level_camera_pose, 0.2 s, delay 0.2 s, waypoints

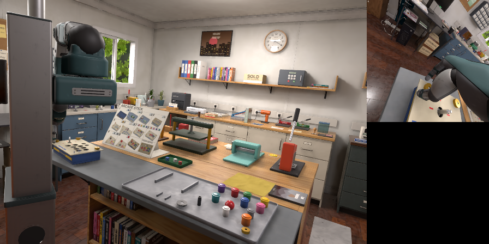R -680 375 1288, 0 100 0, -57 0 82, 17, tips 16 24 125, 15 69 125, 7 44 74. Base. Camera 452, 1 16 99, 100 -9 0
R330594572500600500443500582017t500500500i500500500m500500500 B500500500

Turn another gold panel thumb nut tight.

R337594573500600500445500583017t500501500
